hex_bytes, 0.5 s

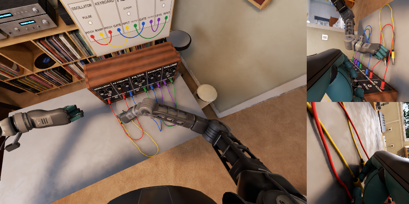R -180 654 175, -43 79 44, -72 0 -70, 4, tips 17 32 107, 18 58 108, 6 43 74, -10 40 66. L -346 437 137, 4 75 66, -100 1 6, 14, tips 17 -27 107, 17 -67 108, 6 -43 75, -10 -40 66. Base. Head -5 68. Camera 1515, 0 93 37, 100 0 0

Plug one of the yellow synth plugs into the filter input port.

7F68027F1800800800FFF80489E7B38177927B18028017BD8008007C5800800800800800800DAD800800800800800800800800800800800800800800800800800
